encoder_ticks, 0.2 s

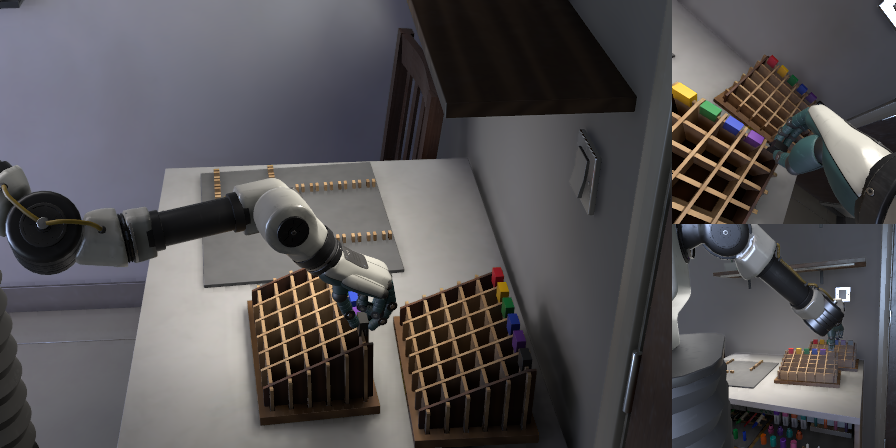R joints 20 49 65 39 -55 11, 481 -646 149, 4 1 -100, 88 -47 3, 9, tips 16 34 124, 24 58 125, 6 58 126, -10 43 56, -22 42 51. Torso joints 442. Base. Camera -292 -1584 1067, 52 67 -53, 79 -62 -1
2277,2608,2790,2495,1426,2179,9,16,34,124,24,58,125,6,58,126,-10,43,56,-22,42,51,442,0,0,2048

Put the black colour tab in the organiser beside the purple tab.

2280,2613,2777,2525,1436,2153,0,17,51,118,23,50,122,6,50,123,-10,43,56,-21,42,51,442,0,0,2048
